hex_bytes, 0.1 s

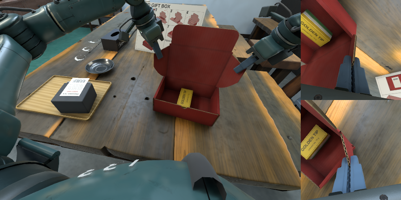R 299 231 362, -21 91 35, 85 -1 52, 2. L 33 230 457, 38 91 14, -34 0 94, 2. Base. Head 18 47. Camera 418, 0 73 69, 100 0 0

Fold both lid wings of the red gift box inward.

8047C0802777807926FFF8087C080C76C7FB6D4FFF800800800800800
